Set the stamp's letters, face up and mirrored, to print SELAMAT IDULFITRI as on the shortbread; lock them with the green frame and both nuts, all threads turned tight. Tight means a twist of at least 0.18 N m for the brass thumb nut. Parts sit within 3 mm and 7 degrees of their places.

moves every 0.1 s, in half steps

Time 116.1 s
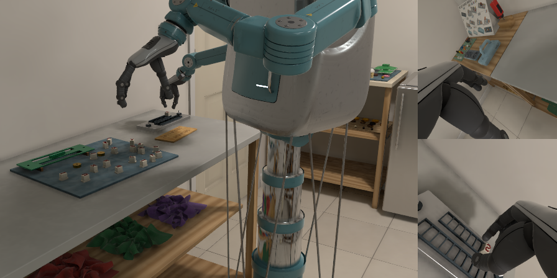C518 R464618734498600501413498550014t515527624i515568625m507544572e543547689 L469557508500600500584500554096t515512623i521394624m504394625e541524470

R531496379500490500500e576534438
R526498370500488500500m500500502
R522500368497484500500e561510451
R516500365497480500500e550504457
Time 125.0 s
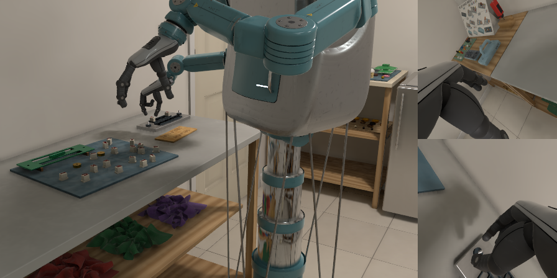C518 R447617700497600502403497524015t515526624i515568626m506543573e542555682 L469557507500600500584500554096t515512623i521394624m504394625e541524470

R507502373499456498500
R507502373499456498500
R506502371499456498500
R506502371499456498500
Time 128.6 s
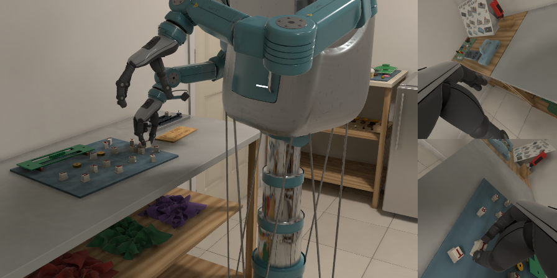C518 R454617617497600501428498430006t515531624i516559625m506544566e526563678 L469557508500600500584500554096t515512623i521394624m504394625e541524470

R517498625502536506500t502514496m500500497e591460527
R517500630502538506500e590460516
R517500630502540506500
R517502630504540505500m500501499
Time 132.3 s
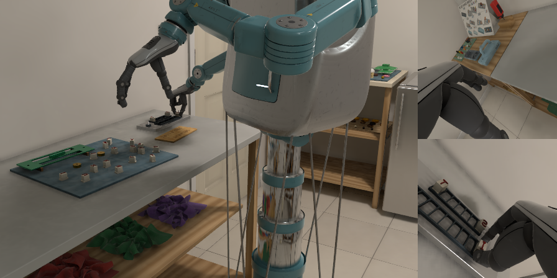C518 R471628745494600507415491552006t515531624i516560625m506545563e542546689 L469557508500600500584500554096t515512623i521394624m504394625e541524470

Re489494509
hold
hold
R498500501t502511497i502489497
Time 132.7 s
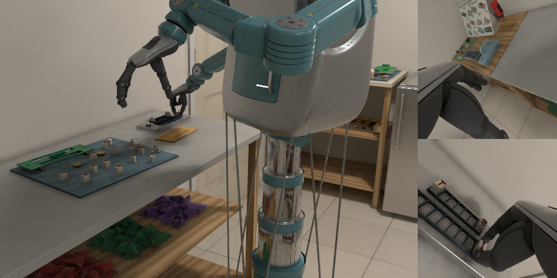C518 R471628745494600505415492552006t516531624i516560625m506545563e540545690 L469557507500600500584500554096t515512623i521394624m504394625e541524470

Rt501504499i501496499
Rt500499500i500501500
hold
Rt500498500i500502500
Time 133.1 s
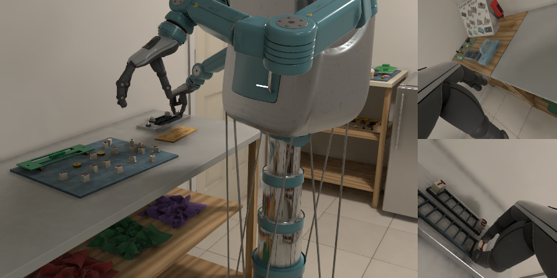C518 R471628746494600505415492552009t516529624i516561626m506545563e540545691 L469557507500600500584500554096t515512623i521394624m504394625e541524470

R500496500t500498500i499502500
R500476500t500495500i499506500m500500501e514492501
R500456497m500498504e526488499
R497456484499494498500t500498500m500497505e527492495
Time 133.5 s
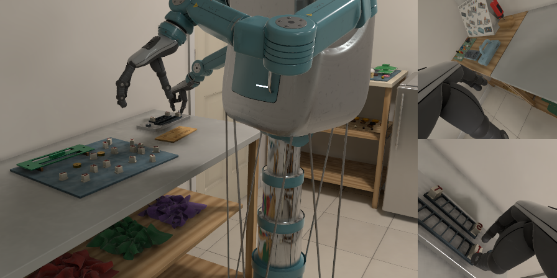C518 R471623745494600505415492552015t515525625i515566626m506544564e543544690 L469557508500600500584500554096t515512623i521394624m504394625e541524470

R491466468497488500500m500499507e524506488
R481480440499478498500m500500506e523524475
R470488415500468500500e520538465
R464492394500460500500m500501503e515530471
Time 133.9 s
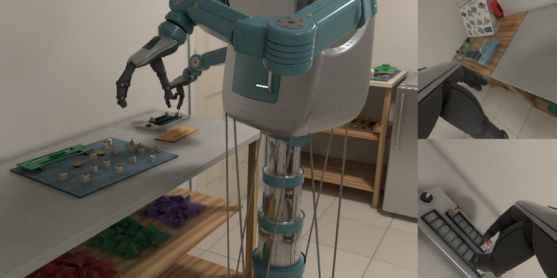C518 R467618733494600503408493538015t515525624i515568626m507543572e548548686 L469557508500600500584500554096t515512623i521394624m504394625e541524470

R460498382499458498500m500500502
R459500378499458498500m500500502
R459502375499460498500
R460502376499462498500
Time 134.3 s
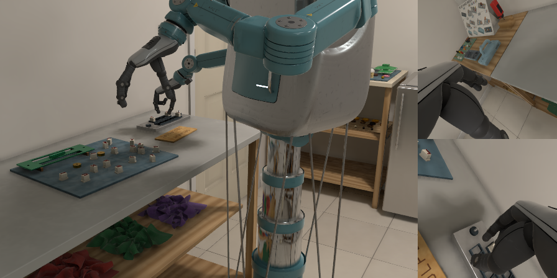C518 R459617711494600502401494512015t515525624i515568626m507543573e550550683 L469557508500600500584500554096t515512623i521394624m504394625e541524470

R459500378499464498500
R459500378499466498500
R459500375499468498500
R460500376499468498500
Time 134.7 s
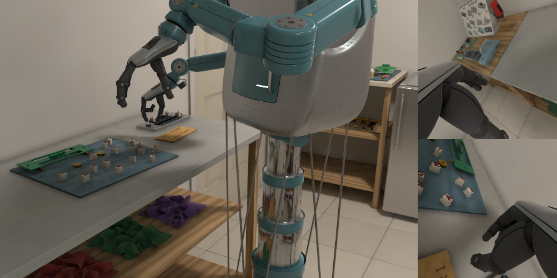C518 R449618680495600500402495483015t515525624i515568626m507543574e544554682 L469557508500600500584500554096t515512623i521394624m504394625e541524470

R459500378499470498500
R459500378499472498500
R459500378499474498500
R460500376499474498500
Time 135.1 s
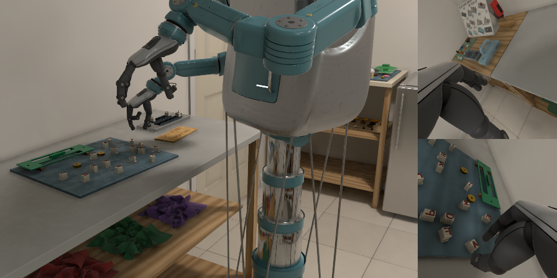C518 R440618654497600499407496462015t515525624i515568626m507543574e533560679 L469557508500600500584500554096t515512623i521394624m504394625e541524470

R460500376502476499500
R459500378502478499500
R459500378499480498500
R460500379499480498500
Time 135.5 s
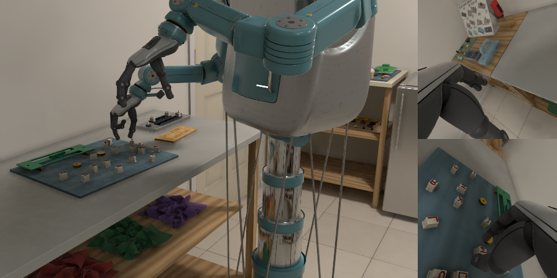C518 R433618630498600500414498449015t515525624i515568626m507543574e517568671 L469557508500600500584500554096t515512623i521394624m504394625e541524470

R461498378500480500500
R460498376500482500500
R460500376499484498500
R459504378500484497500
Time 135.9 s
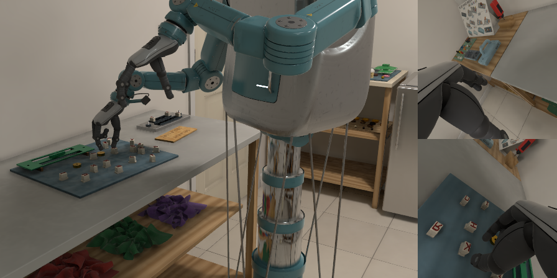C518 R423618600499600500423499436015t515525624i515568626m507543574e501572656 L469557508500600500584500554096t515512623i521394624m504394625e541524470

R460510379500484500500
R463518392500486500500
R472522408500490500500
R480522436500492500500
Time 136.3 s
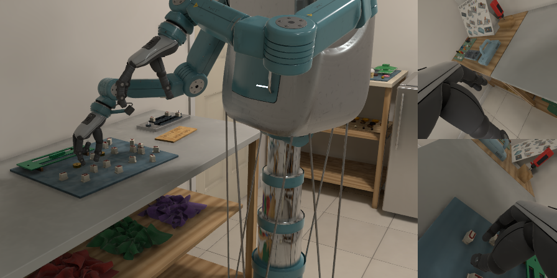C518 R415621577500600501430500429015t515525624i515568626m507543574e488572638 L469557507500600500584500554096t515512623i521394624m504394625e541524470

R487520461
R494512481498498501500
hold
hold
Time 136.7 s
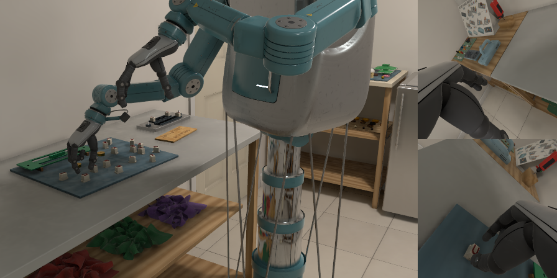C518 R413624571500600501432500427015t515525624i515568626m507543574e486571633 L469557508500600500584500554096t515512623i521394624m504394625e541524470

hold
R500520500500496500500t499503500i500495500
R500536500500494500500t500505500i501493500
R500528500t500505500i501493500
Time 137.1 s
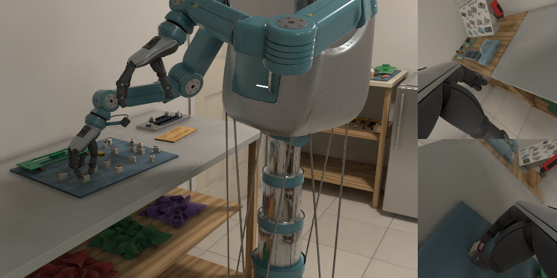C518 R413629571500600500434500425010t515528625i515563626m507543574e485571633 L469557508500600500584500554096t515512623i521394624m504394625e541524470

R500512500t500505500i501493500
R500504500t500505500i501493500
Rt500503499i500495498
Rt501507498i501492497m500501498
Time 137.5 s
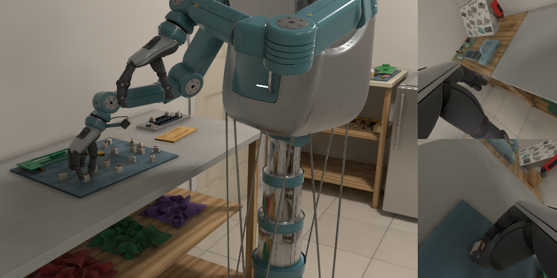C518 R413629571500600500434500425007t515529625i516560626m507543574e485571632 L469557508500600500584500554096t515512623i521394624m504394625e541524470

Rt501510497i501491496m500500497
R500496500t501512496i502490496m500500497
R500472500t501513496i502488496m500500497
R500446503m500500497
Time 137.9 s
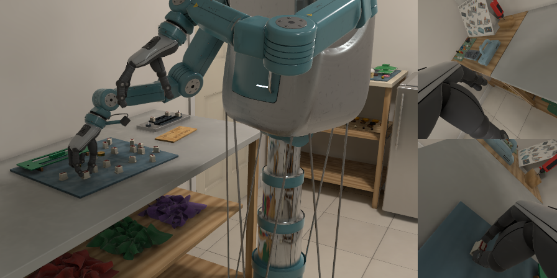C518 R413625571500600500434500425006t515531624i516559625m507544570e485571633 L469557507500600500584500554096t515512623i521394624m504394625e541524470

R505448515500502500500m500500497
R510464533500508500500m500500497
R521478561500514503500
R528484589501520504500m500500497e556516563
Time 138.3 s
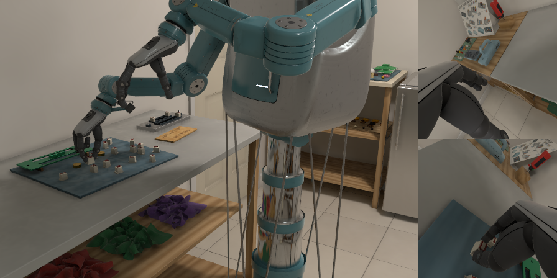C518 R416618581498600500428499431006t515531624i516559626m507544567e489572641 L469557507500600500584500554096t515512623i521394624m504394625e541524470

R535492609501526504500
R539498622501530504500m500500497
R541500625501532504500
R541500625503532503500
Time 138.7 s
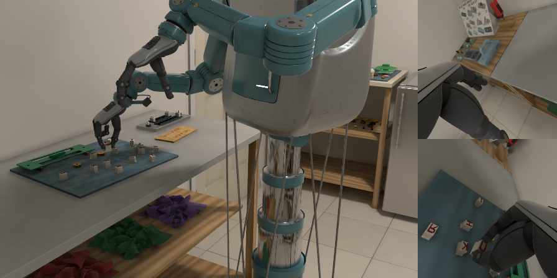C518 R425617607495600501414496448006t515531624i516559626m507544564e506574657 L469557508500600500584500554096t515512623i521394624m504394625e541524470

R541500625504530505500m500501498
R541502625504530505500
R541502625503530503500
R540502627504532502500
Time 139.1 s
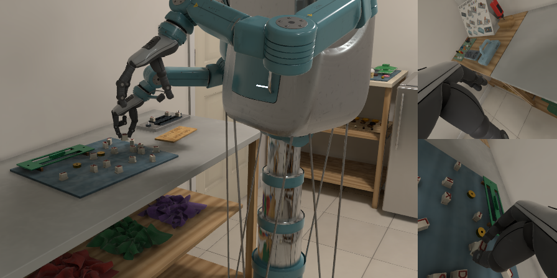C518 R434617635493600505405494469006t515531624i516559626m507545562e524570668 L469557508500600500584500554096t515512623i521394624m504394625e541524470

R538502625505532503500e577478519
R540500624505530503500e571478513
R541500625505530503500
R541502625505532503500
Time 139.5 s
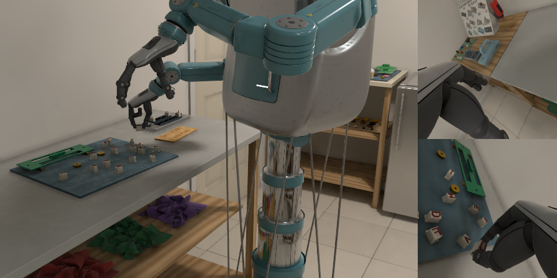C518 R442617662492599510401493492006t515531624i516559626m507545562e540564672 L469557507500600500584500554096t515512623i521394624m504394625e541524470

R540502624505532503500
R540502624505530503500
R540500627504530502500
R540500627504532502500
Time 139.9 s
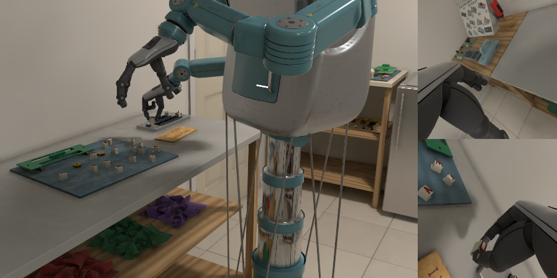C518 R450617686493599514401491511006t515531624i516559626m507545562e549559675 L469557507500600500584500554096t515512623i521394624m504394625e541524470

R540502624507532502500
R540502624507530502500
R538500625506530500500
R537500624506530500500
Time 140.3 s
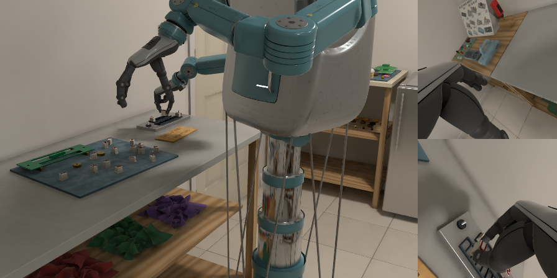C518 R460617717496598519407489536006t515531624i516559626m507545562e551555677 L469557507500600500584500554096t515512623i521394624m504394625e541524470

R535502612506528500500
R531506595506524500500
R520512567506518500500
R512516542503510500500
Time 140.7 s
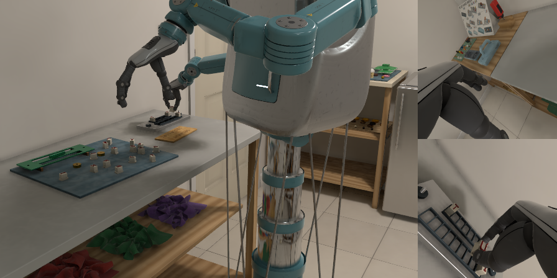C518 R466619735499597523414487550006t515531624i516559626m507545562e549555679 L469557508500600500584500554096t515512623i521394624m504394625e541524470

R506510519
hold
R500500500500502500500
R500500500
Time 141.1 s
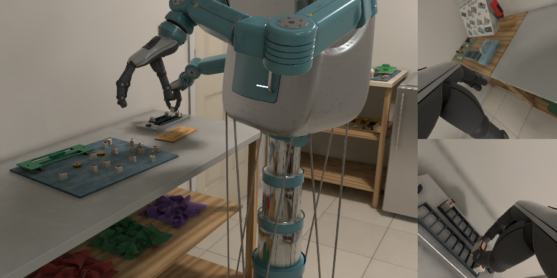C518 R466620737499597523415487551006t515531624i516559626m507545562e548555680 L469557507500600500584500554096t515512623i521394624m504394625e541524470

hold
R500504500503500500500
R500514500505498506500
R498526501508496509500
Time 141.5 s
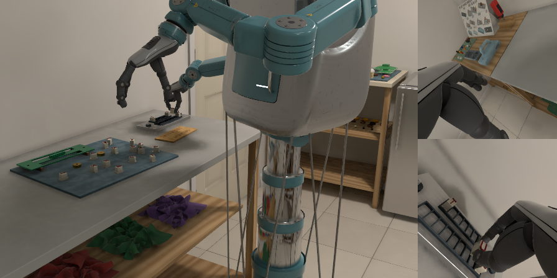C518 R466622737496597525415484550006t515531624i516559626m507545562e548556679 L469557507500600500584500554096t515512623i521394624m504394625e541524470

R498528504505498506500
R498522504
R500514503
R502510499
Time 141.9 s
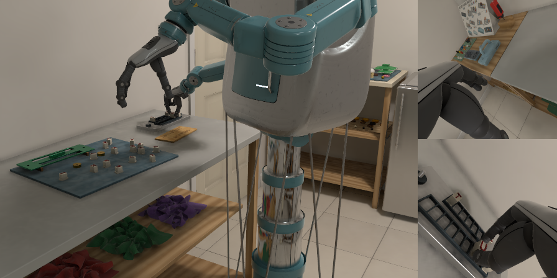C518 R466626738494596527415481549006t515531624i516559626m507545562e546558677 L469557508500600500584500554096t515512623i521394624m504394625e541524470

R503504492
R507502486498500501500
R503502495489500499500
R502506506477498498500
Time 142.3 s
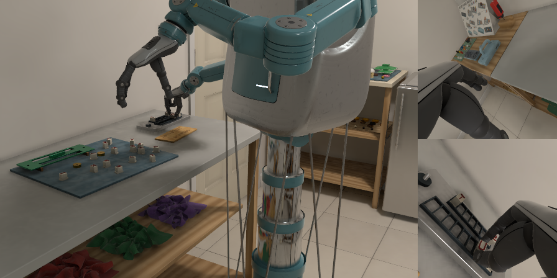C518 R466627736494598521415484550006t515531624i515560626m507545562e547557678 L469557507500600500584500554096t515512623i521394624m504394625e541524470

R500508513469498498500
R500508516467500499500e467438563
R500504513480502498500e476462536
Re490486513
